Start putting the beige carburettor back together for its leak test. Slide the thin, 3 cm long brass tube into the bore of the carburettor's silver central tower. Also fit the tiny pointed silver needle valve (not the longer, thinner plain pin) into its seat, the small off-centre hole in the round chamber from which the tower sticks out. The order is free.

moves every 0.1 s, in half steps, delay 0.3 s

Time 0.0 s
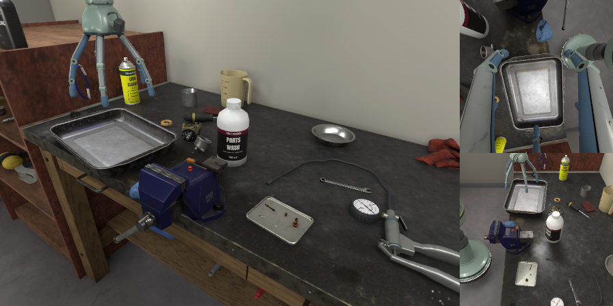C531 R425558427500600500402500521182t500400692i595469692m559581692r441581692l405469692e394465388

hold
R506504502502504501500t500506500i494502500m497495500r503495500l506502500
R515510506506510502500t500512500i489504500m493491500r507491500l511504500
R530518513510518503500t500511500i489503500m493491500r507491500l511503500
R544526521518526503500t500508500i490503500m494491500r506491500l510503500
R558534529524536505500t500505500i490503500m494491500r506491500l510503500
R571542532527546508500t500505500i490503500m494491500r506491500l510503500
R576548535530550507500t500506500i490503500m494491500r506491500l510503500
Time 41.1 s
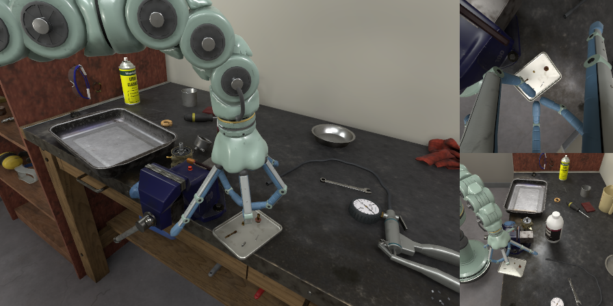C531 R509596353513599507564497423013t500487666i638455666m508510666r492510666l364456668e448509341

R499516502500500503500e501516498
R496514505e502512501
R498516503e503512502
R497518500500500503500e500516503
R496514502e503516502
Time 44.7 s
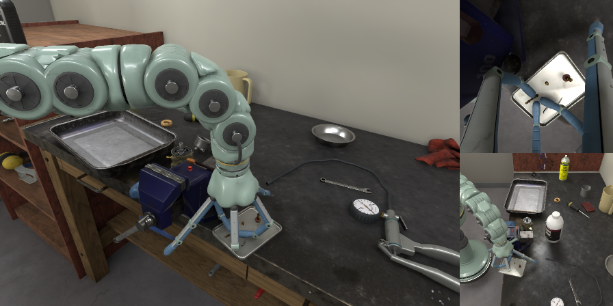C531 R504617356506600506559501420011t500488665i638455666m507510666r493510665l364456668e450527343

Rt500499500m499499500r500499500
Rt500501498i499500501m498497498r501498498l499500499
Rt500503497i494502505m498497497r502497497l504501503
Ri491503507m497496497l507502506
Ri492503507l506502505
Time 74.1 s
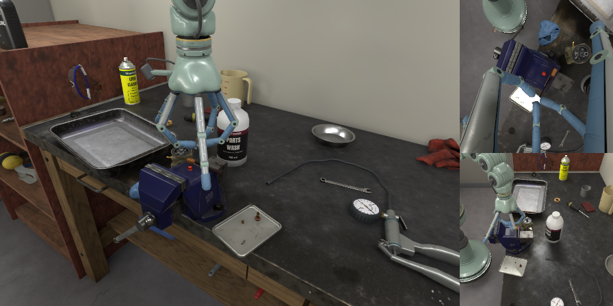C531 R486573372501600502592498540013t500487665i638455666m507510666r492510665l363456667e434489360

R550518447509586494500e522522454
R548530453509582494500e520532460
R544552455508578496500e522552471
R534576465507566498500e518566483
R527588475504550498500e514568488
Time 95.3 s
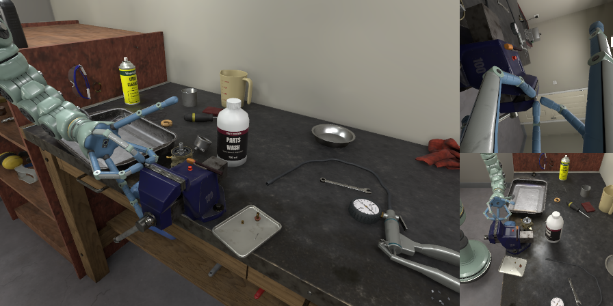C531 R461578367586510450457460419013t500487665i638455666m508510666r493510665l362455666e369523404

R486474509
R483456512510506497500
R486440512526512492500
R493438510544518485500
R496454505559524479500
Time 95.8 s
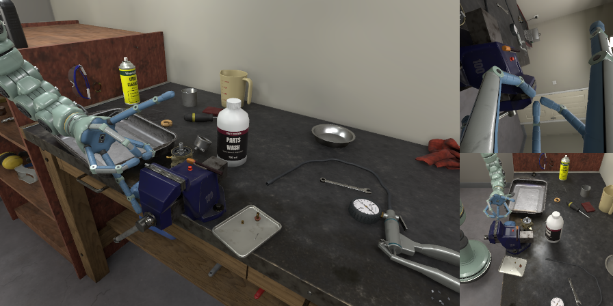C531 R458574368586511449457460419013t500487666i638455666m508510666r493510665l362455666e366521405

R502466504568530476500
R504474501572534474500
R506476499572536474500
R504480501572538474500
R504482501569540475500
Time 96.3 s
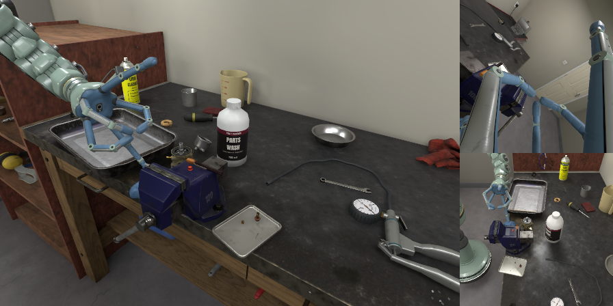C531 R457562369577525441437508422013t500487666i638455666m508510666r493510665l362455666e366503405

R506482499568542474500
R505484496567544475500
R504488498565546477500
R506490499564548478500
R507492498561550479500
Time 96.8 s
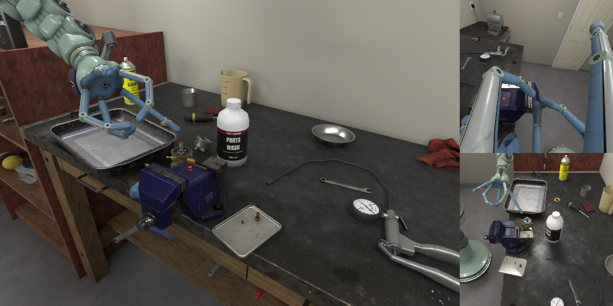C531 R457559369563548439426561473013t500487666i638455666m508510666r493510665l362455666e374486400

R504496495557552481500
R502500494556554482500
R504502495555556484500
R505504494554560486500
R505508496552562487500
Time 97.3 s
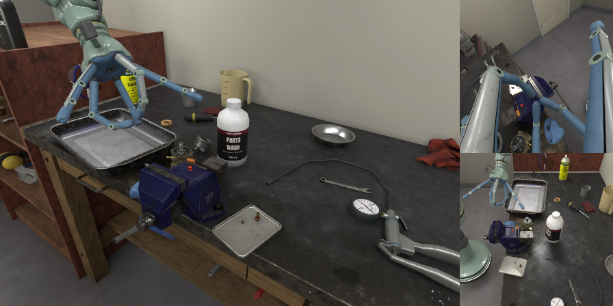C531 R457558369547570447444570543013t500487666i638455666m508510666r493510665l362455666e383473390

R505512496553564490500
R506514495550566493500
R506516495548570496500e542486449
R506518495546568502500
R508522493548564513500
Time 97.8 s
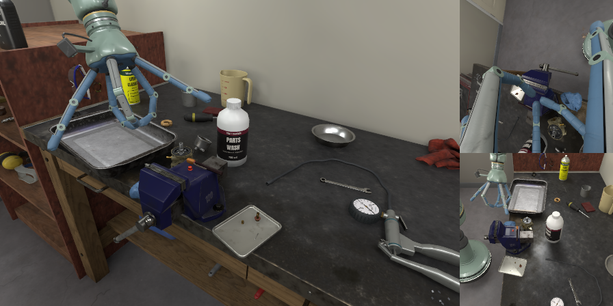C531 R457561369531588464491541591013t500487666i638455666m508510666r493510665l362455666e393464378

R508530489546552522500
R510540487539540525500
R506546489527526521500
R504554491514512511500
R502550494
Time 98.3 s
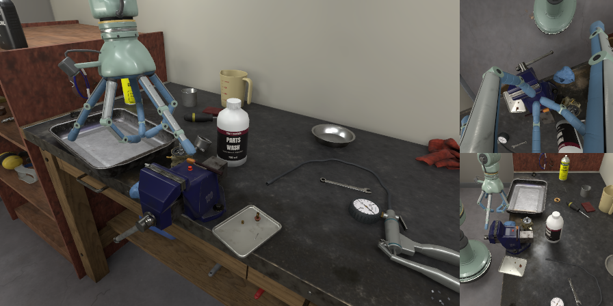C531 R458568369507599491543505590013t500487666i638455666m508510666r493510665l362455666e409462361

R500536497
R498520499
R498508499
hold
hold
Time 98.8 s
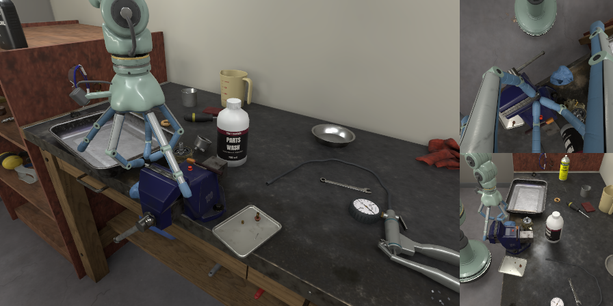C531 R458580367500600500550500587013t500487666i638455666m508510666r493510665l362455666e420470352

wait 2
R502502501500498500500
R503506502500496500500
R503508502500496500500
R502506501
R503504500
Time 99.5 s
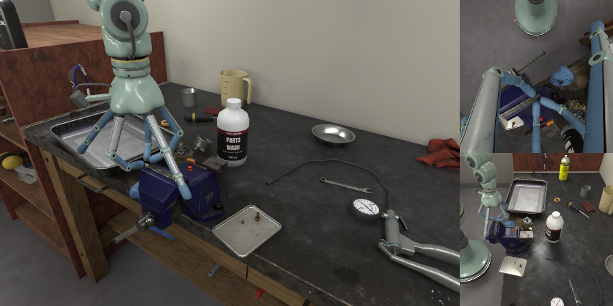C531 R458581368500600500549500587013t500487666i638455666m508510666r493510665l362455666e420470352

R502504501
R500504500
hold
hold
hold
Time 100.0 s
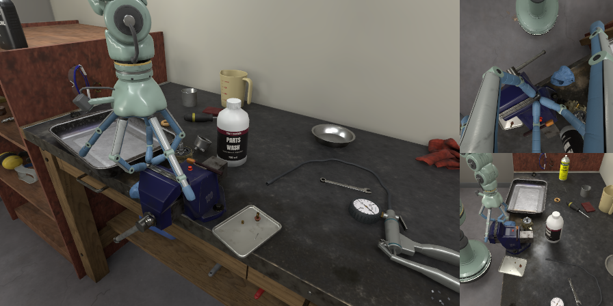C531 R459582368500600500548500588013t500487666i638455666m508510666r493510665l362455666e421471353

hold
Rt500504500m498498500r501498500
Rt500506500m497496500r503496500
Rm497496500
Rt500504500m497496500r503496500
Rt500503500m497496500r503496500
Rt500504500m497495500r503496500
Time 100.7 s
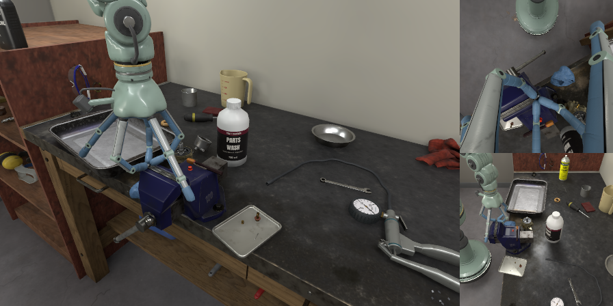C531 R459582368500600500548500588005t500492666i638455666m506508666r494508665l362455666e421471353

Rt500500498m499498498r501498498
Rt500501497i494502505m498497497r502498497l504501503
Ri491503508l506502505
Rt500503499i491503507m497496498r502497498l506502505
Ri492503507l509503507
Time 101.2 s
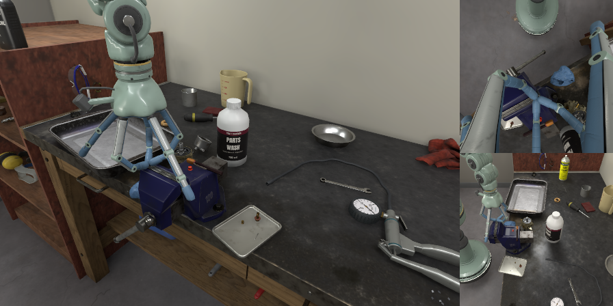C531 R459582368500600500548500588002t500494665i638455666m505506667r496506666l362455666e421471353

Ri493502505l509503507
Rl508503506
Ri497501502
hold
Ri499500501
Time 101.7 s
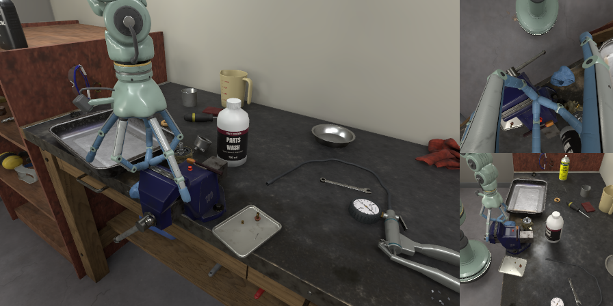C531 R459582368500600500548500588002t500494665i623460678m504506666r495506666l376460677e421471353

hold
R500498500
R499498502500502500500
R498498503500506500500
R496500505500508500500
R498500503500506500500
R500502503
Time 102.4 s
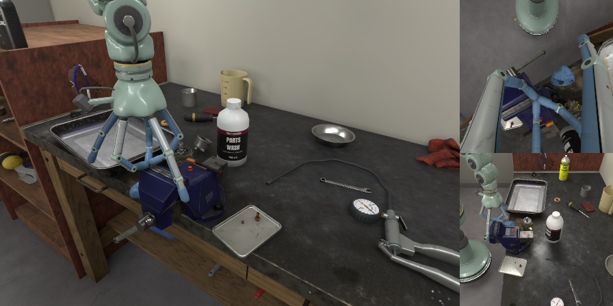C531 R459582368500600500548500588002t500494665i622460679m504506666r495506666l378460678e420471353

hold
R500502500
hold
hold
hold
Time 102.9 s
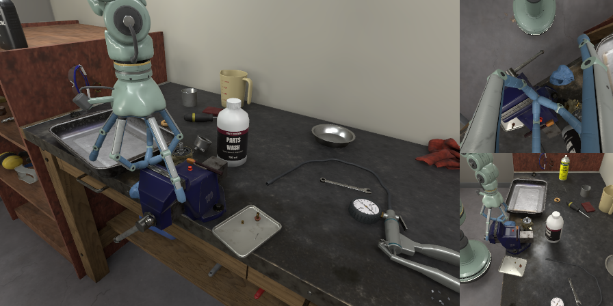C531 R458582369500600500552500586002t500494665i622460679m504506666r495506666l378460678e420471353

R499500502
hold
hold
hold
hold
Rt500501499m499498499r501498499
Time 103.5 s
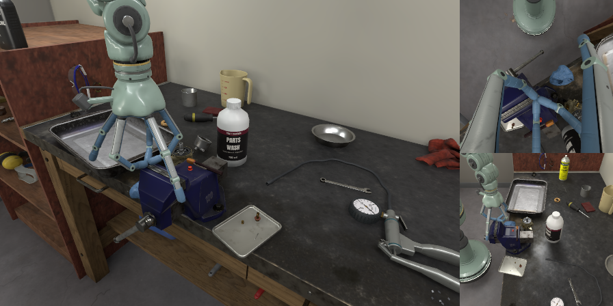C531 R458582369500600500552500586002t500494665i622460679m504506666r495506666l378460678e420471353

Rt500501500m500499500r500499500
Rt500499500m501501500r499501500
Rt500498500r499502500
Rt500497500m501502500r498502500
Rt500495500i505499497m503504500r498503500l496499497
Ri510497492m502503500l490497492
